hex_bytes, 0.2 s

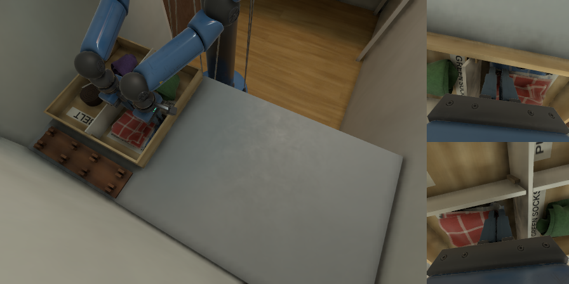R -343 680 428, 11 99 2, 49 -7 87, 7. L -237 681 370, -4 99 11, -48 7 -87, 12. Base. Camera 731, -4 93 37, 100 4 0

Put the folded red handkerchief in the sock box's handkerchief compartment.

7FD8047FC7FF8017F2DD8800803805800800800D6F800800800
